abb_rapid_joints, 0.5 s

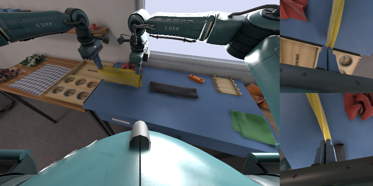R joints 105 11 -97 79 -80 84 -8, 505 11 924, 10 5 -99, 96 -25 9, 2. L joints 110 38 -109 78 -73 82 -67, 557 221 923, 7 -7 -100, -96 25 -8, 2. Torso joints 285. Base. Head 0 49. Camera 107 0 1210, 66 0 -75, 0 -100 0
T_ROB_R: MoveAbsJ [104.6,10.7,-97.5,79.0,-79.5,83.5,-8.1], vmax, fine, tool0;
T_ROB_R: g_MoveTo 2.2;
T_ROB_L: MoveAbsJ [109.6,37.7,-108.6,78.4,-72.9,81.7,-67.0], vmax, fine, tool0;
T_ROB_L: g_MoveTo 2.0;
Set_torso [284.7];
Set_base [0.0,0.0,0.0];
Set_head [0.1,48.8];

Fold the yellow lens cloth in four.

T_ROB_R: MoveAbsJ [106.1,10.9,-103.0,94.6,-90.0,76.9,7.7], vmax, fine, tool0;
T_ROB_R: g_MoveTo 4.7;
T_ROB_L: MoveAbsJ [109.4,50.5,-110.6,99.6,-83.8,68.9,-58.0], vmax, fine, tool0;
T_ROB_L: g_MoveTo 0.0;
Set_torso [285.7];
Set_base [-0.1,-0.1,0.0];
